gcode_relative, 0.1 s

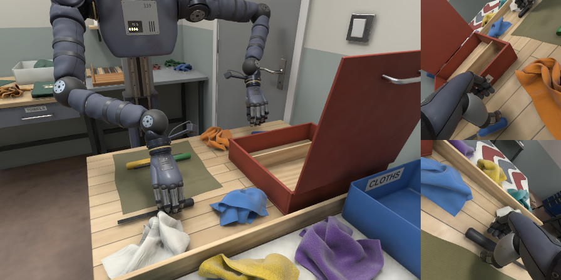R 628 -57 829, 0 0 -100, 100 -2 0, 40, tips 15 19 124, 21 74 125, 4 74 125, -12 75 122, -28 77 109. L 350 358 890, 0 -1 -100, -97 26 0, 40, tips 15 -19 124, 21 -74 125, 4 -75 125, -12 -75 122, -28 -76 109. Base. Camera 1165 -195 1304, -81 37 -46, 41 91 1

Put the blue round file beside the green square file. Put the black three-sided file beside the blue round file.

T1 G91 G1 X0.1 Y0.0 Z-0.6
T2 G91 G1 X-0.8 Y9.0 Z-0.8 A0.2 B0.0 C-0.2 S39.9
